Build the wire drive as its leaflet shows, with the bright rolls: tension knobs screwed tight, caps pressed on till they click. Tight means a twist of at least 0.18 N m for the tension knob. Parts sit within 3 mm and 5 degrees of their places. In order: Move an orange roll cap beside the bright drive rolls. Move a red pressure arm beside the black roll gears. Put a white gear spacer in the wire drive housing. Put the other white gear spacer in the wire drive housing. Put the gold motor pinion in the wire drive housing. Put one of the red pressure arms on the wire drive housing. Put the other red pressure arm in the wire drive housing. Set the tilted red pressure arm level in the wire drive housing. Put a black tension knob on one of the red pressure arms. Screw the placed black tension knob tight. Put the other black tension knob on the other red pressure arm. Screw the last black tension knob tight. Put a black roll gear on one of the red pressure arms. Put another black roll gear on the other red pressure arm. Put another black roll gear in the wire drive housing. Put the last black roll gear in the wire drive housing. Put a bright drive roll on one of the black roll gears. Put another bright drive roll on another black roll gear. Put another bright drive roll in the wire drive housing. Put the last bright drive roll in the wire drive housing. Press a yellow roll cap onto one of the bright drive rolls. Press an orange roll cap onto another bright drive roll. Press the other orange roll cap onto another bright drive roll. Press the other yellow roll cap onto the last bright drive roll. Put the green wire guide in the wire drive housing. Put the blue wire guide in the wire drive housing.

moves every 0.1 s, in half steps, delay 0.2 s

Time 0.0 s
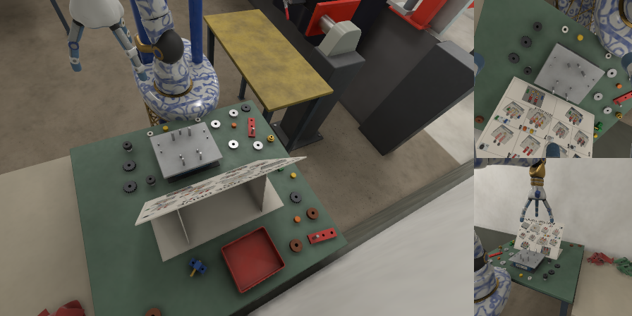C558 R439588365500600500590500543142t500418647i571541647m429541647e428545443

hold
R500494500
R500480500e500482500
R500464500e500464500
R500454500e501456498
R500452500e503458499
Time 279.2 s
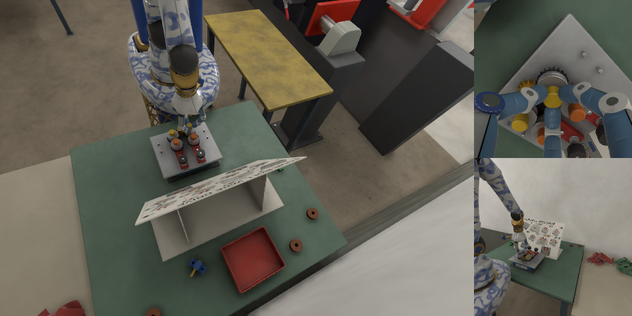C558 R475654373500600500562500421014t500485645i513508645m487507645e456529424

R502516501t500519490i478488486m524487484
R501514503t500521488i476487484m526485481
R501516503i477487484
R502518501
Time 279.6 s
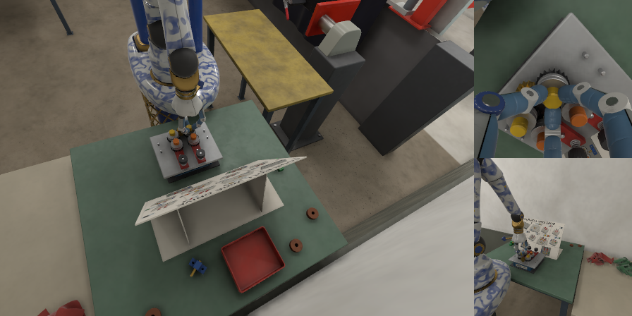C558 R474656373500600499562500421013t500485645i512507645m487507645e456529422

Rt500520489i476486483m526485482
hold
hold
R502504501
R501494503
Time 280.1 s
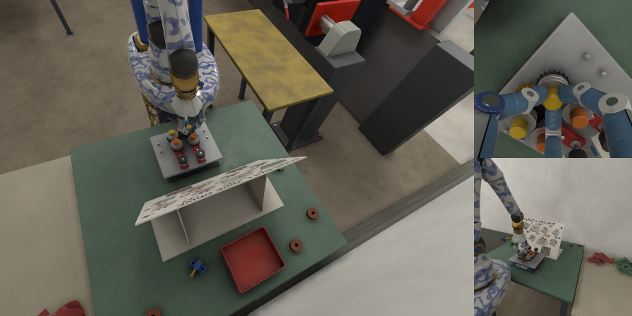C558 R474656373500600499562499421013t500486645i512507644m487508645e457529421

R502492501
R502492501
R502492501
hold
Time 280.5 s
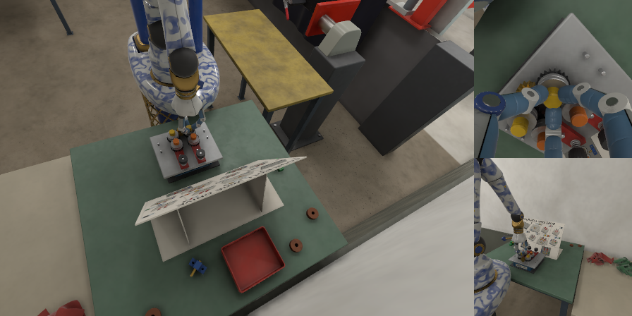C558 R474656373500600500562500421013t500486645i512508645m487508645e456529422

hold
Rt500510495i487492493m515491492
Rt500499500i499500500m501500500
Ri501500500m499500500
Rt500499499i501501499m499501499
Rt500499499i502501499m499501499
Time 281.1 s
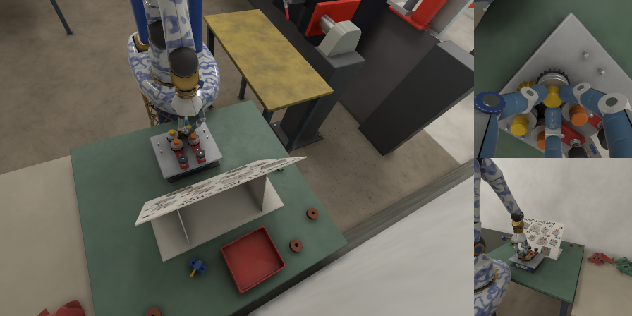C558 R474655373500600500562500421016t500484646i513508646m485509647e456529423

Rt500499500
hold
hold
R500494500t500494501i505502501m496502500
R500482500t500493501i506503502m495502501
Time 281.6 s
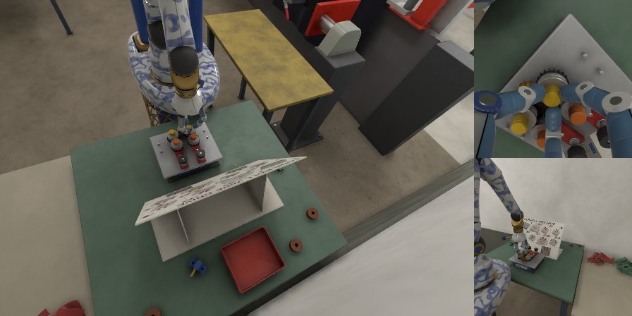C558 R475655373500600500562500421020t500483645i515509645m484510646e456529423

R510474499
R531470495502502501500
R556470487502504501500t500499500i502501500
R582474478500504500500
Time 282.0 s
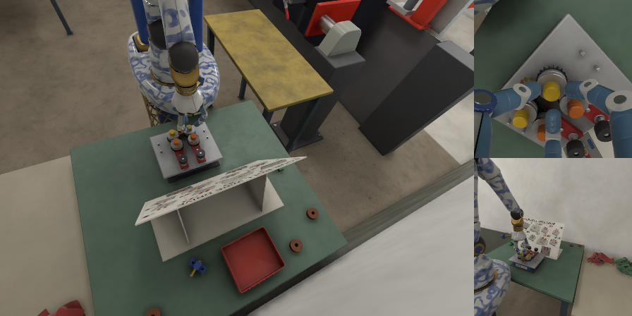C558 R475651373500600499562499421031t500476646i520512646m480512646e455528426

R597480476500506500500i501500500
R605486475500508500500
R606490476499508497500
R606492476499508497500
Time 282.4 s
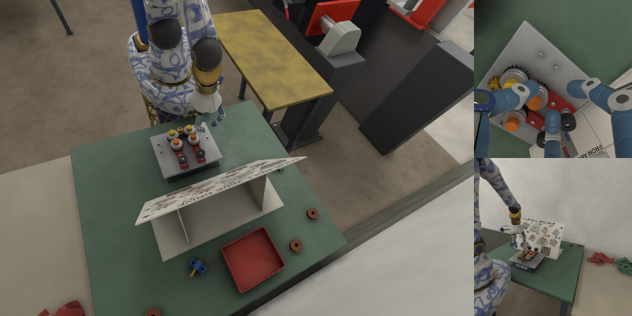C558 R495645368499600500558501419033t500475646i522513647m479512647e462530420

R607494475499508497500
R607496475498508499500
R607496475498506499500
R607498475499506497500
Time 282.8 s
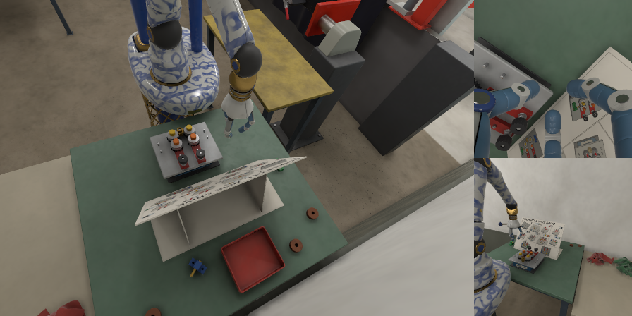C558 R518644363499600500553501415033t500475646i522512647m479512647e473535411

R607502475499508497500
R607504475499508497500
R599508477499506497500
R586512480499504497500
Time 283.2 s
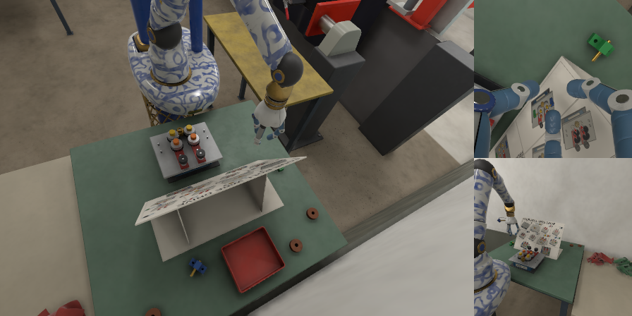C558 R538644358499600500549501413033t500475646i522512647m479512647e483542405

R565520484498504499500
R538534490
R515550495
R504562498
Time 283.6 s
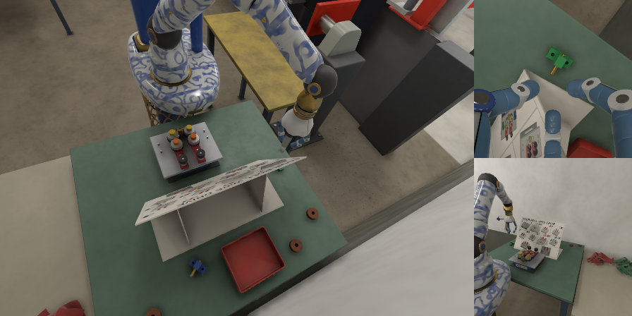C558 R557647354499600501546501411033t500475646i522512647m479512647e496553400

R501558498
R500540500
R499520502
R500506500
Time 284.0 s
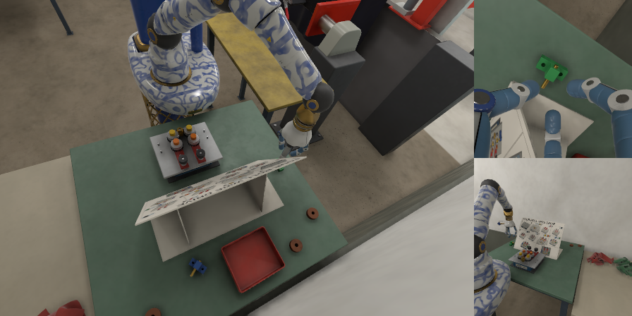C558 R559659354499600500545501411033t500475646i522512647m479512647e500558397

hold
R498500499
hold
R500506500
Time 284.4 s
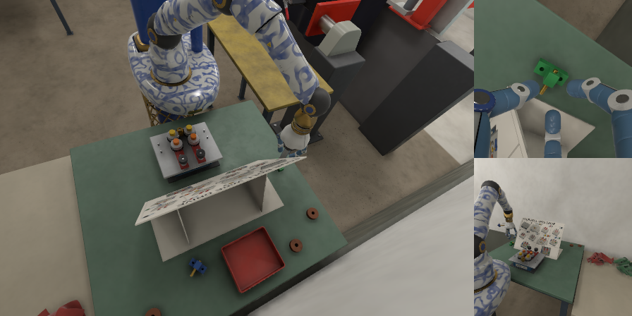C558 R559662354499600500545500411033t500475646i522512647m479512647e501559397

R500518500
R500530500501498498500
R500540500
R500540500
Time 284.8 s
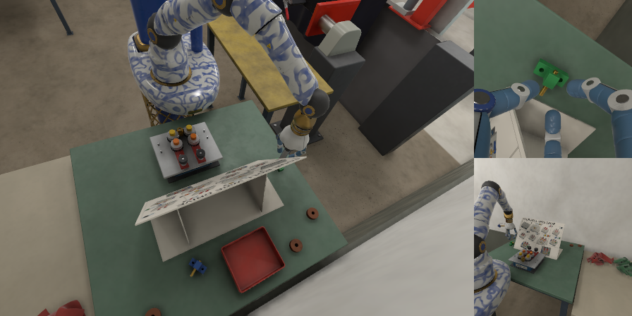C558 R559664354499600500546500411033t500475646i522512647m479512647e501560396

R503534499
R500526500t500505500i496498500m505497500
R500516500
R500510500t500505500i495497500m505497500
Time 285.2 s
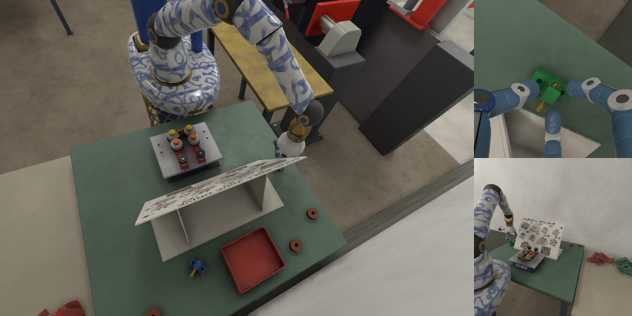C558 R559672354500600501546501411033t500476646i522512647m479512647e503564394

R500504500t500505500i495497500m504498500
Rt500501500i499499499m502499499
Rt500504498i495497497m506496497
Rt500504498i494497497m507495496
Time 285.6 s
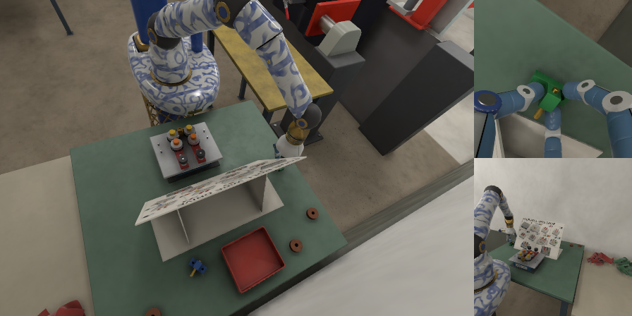C558 R559674354500600500546500411022t500481647i517510647m484509647e504565394

Rt500503498i496498498m505496497
Rt500504498i496498498m506496497
R500492500t500505498i495497498m507496497
R500480500t500506498i494497498
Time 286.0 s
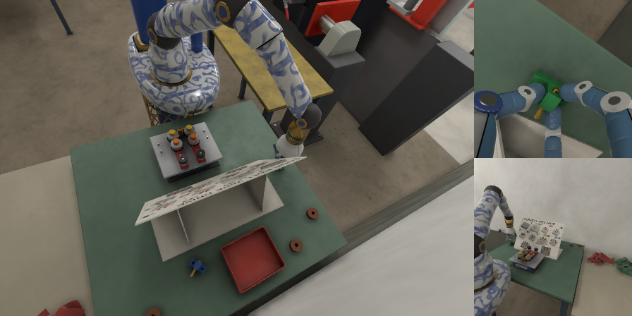C558 R559674354500600500546500411018t500482646i515508645m486508646e504565394

R499460502m507495497
R497436501
R494418506500504500500m507495496
R489414515500510500500i494496497m508495496
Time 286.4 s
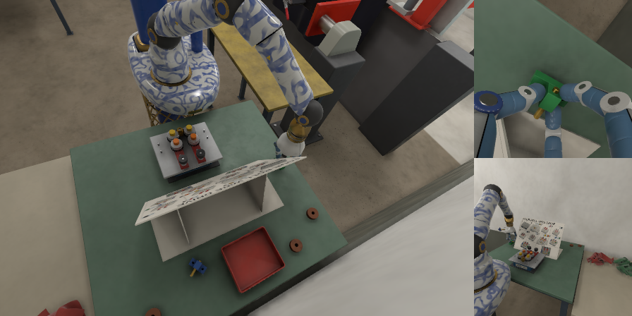C558 R559668354500600500546500411018t500482646i514508646m486508646e501560396

R478414534500522500500t500507497i493495496m509494495
R463414552500542500500t500508496i492494495m510493494
R447418567500560500500i491494495m511493494
R438426575502570501500
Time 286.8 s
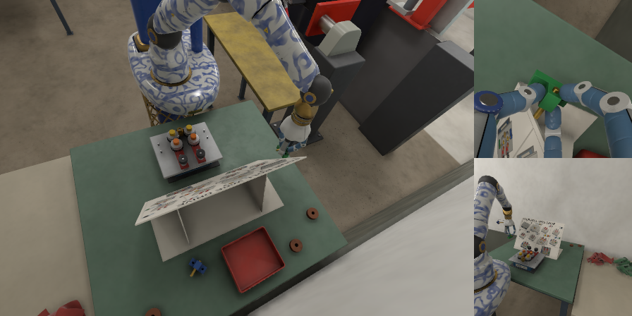C558 R557652357501600500539500408018t500482646i514508646m486508646e496552401

R428432576502576501500
R420438574503578499500m510493494
R412444567503578499500
R406448561503578502500
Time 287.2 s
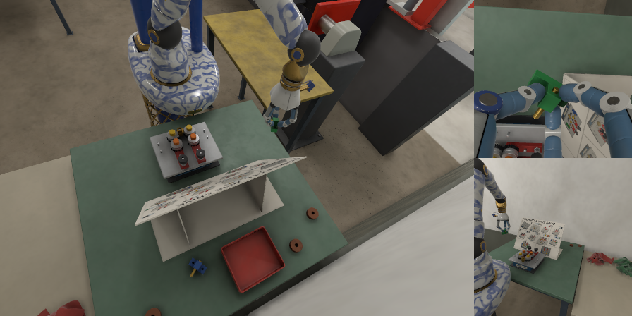C558 R544635372501600499490499400017t500482646i514508645m486508646e483537417

R400452553503580502500
R393458544502578501500
R387464531502578501500
R384472516503578502500
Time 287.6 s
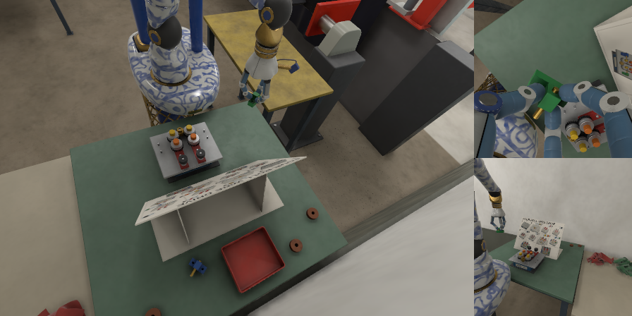C558 R524623386501600499437500422017t500482646i514508645m486508646e462528430

R382480501503578502500
R381486486502576504500t500509496m509493495
R384494472501576503500
R388506458501578503500
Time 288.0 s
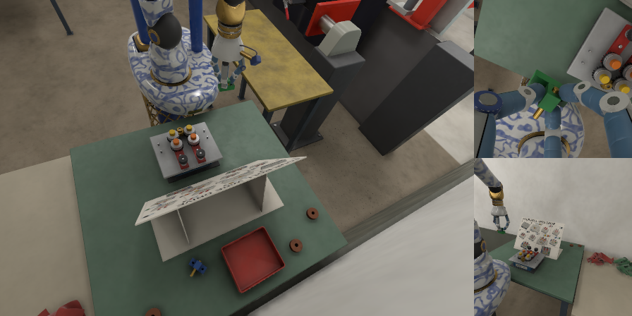C558 R500617389502600500405501469017t500482646i514508645m486508646e441528442

R393516445501578503500e499502509
R399526434501578503500e516496488
R409538431501578503500
R418548427499578502500
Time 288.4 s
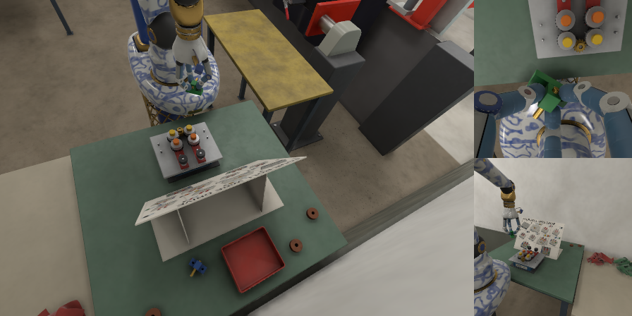C558 R476617381501600500403501525017t500482646i514508645m486508646e435529448

R431558427499572502500
R443568435499564502500
R459576448498552503500
R471580462498538503500
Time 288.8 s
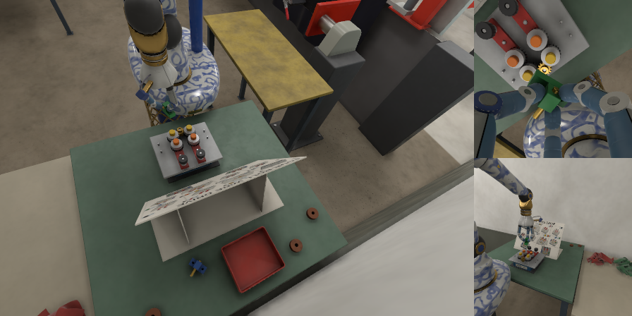C558 R457629364501600501436500577017t500482646i514508645m486508646e447527433

R482580476497522501500
R489576487497510501500
R496562495
R499542497
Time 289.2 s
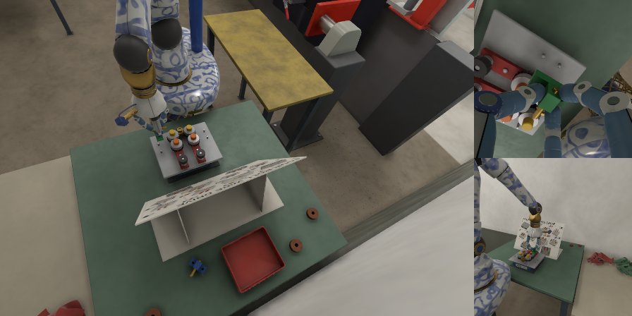C558 R451644358501600501455499589017t500482646i514508645m486508646e455529421

R500524500i492494495m509492495
hold
Rt500508497i494495497m507493496
R498500499t500506497i497496498m505495497
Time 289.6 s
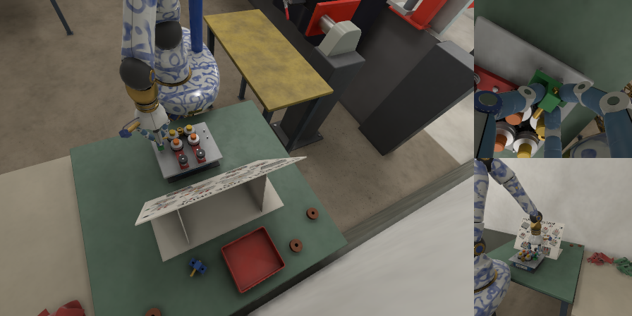C558 R451654357500600500457500590017t500482646i514508645m486508646e458532413

hold
Rt500507497
R498500499500498500500
R498500496500494500500
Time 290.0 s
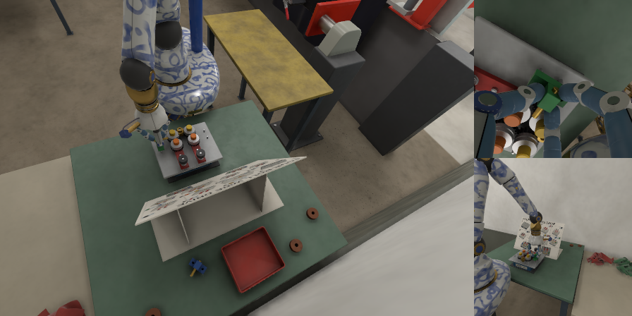C558 R451655357500600500457500590018t500482646i514507645m485507646e458532413

R496502495500492500500
R497504498500490500500
R498508499500492500500
R498514499
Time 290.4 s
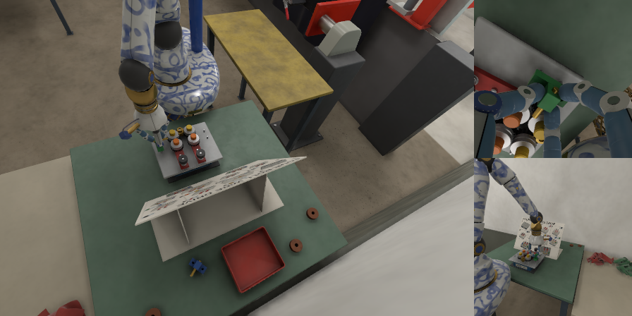C558 R450655356500600500453500588018t500482646i514507645m485507646e458532412

R498516499
R500516500
R500516500t500504499i498498499m503498499
R500518500t500499500i500500501m500500501
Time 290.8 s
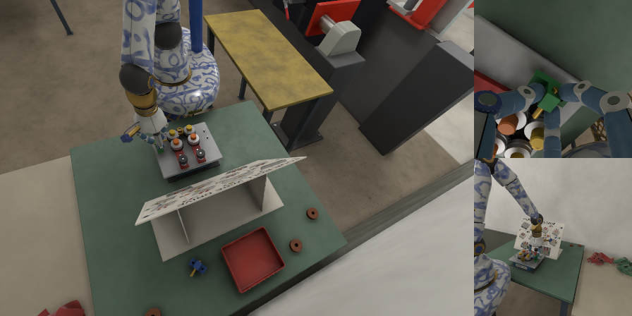C558 R450658356500600500451500587018t500482646i514507645m486507646e459533410

Ri500501500m498501501
R500516500t500498501i501501500
Rt500498501m497501502
hold
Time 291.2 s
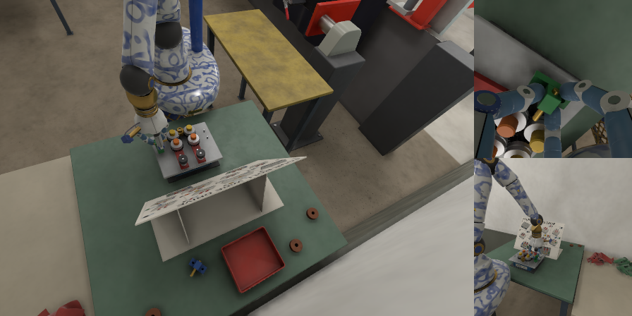C558 R450658356501600500450500587019t500481645i516508646m486507644e459533409

Rt500501499
hold
R500498500
R500488500
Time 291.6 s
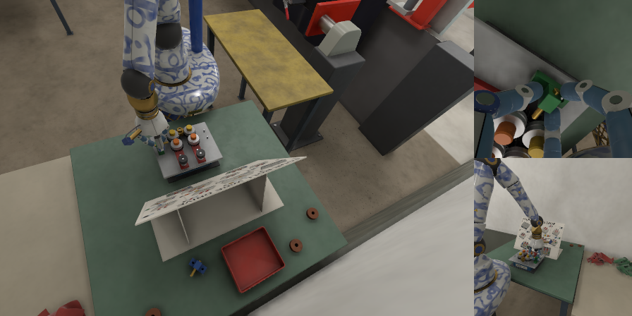C558 R450660356500600500451500587022t500480646i516508645m483509646e460534407

R500474500t500498500i502501500m498501500
R498462499t500492501i508505501m491505500
R497456494504498500500t500486501i513508501m487508500
R490466473513490501500t500482500i516510501m484510500
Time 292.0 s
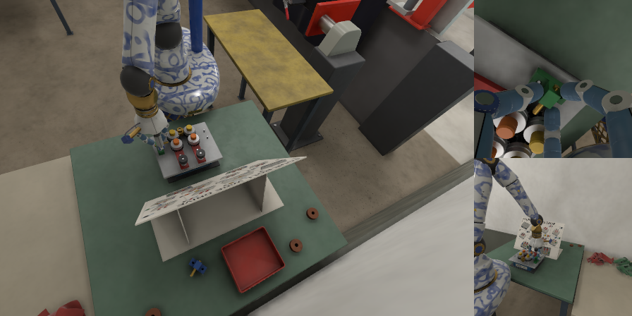C558 R450658356500600500451500587023t500480646i517508645m483509646e459533410

R482480455521478500500t500482500i517511500m484510500
R475488451514460499500t500482500i517511500m484510500
R470488457502444497500t500482500i517510500m484510500
R466486464491434495500t500482500i517510500m483510500
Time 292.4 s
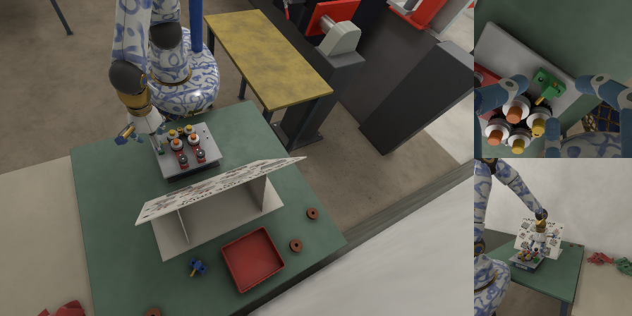C558 R448650351500600508443493582061t500460646i533518647m467519647e459534407

R466488466487428499500t500482500i517509500m483510500
R470488468484426504500t500486500i515509500m485509500
R471488470482428508500t500489500
R471488470481428512500t500493500
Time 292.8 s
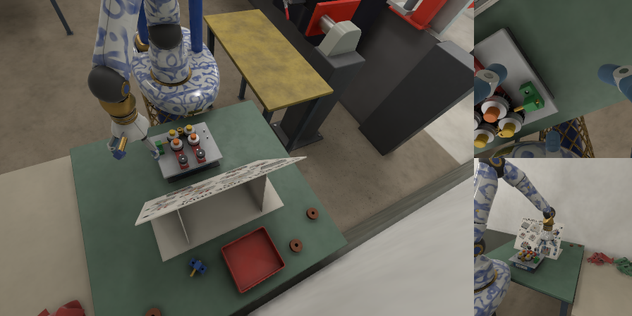C558 R440648342498600503409497541114t500435647i556532647m444532647e455535404

R471488470483428518500
R476488470483428520500t500500499
R477488468484430523500t500501500
R478488471486430524500
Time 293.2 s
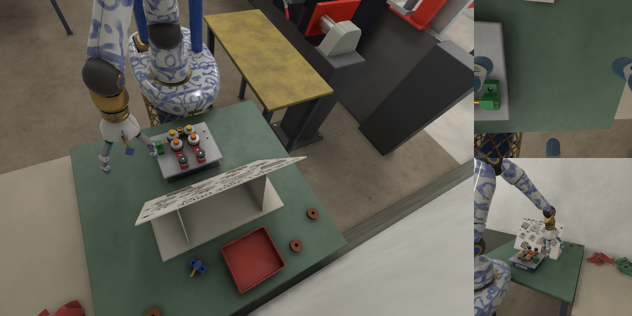C558 R434646336492599490401491495130t500426647i563537647m437537647e454534407

R478488471488430528500
R480488470490432529500
R483488469490432529500
R483486469490432529500
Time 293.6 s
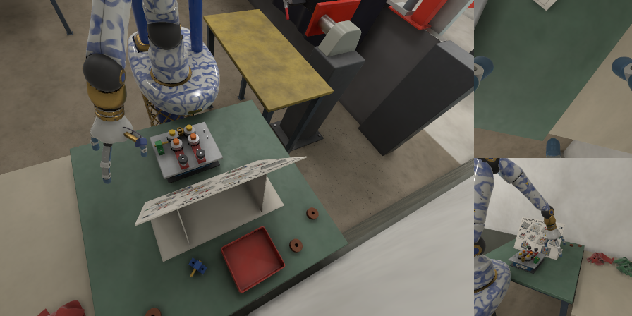C558 R429643328484595473420472447130t500427647i563537647m437537647e452532409

R485484470493432528500
R489486471495432529500
R489486471493434528500
R491486472494434526500
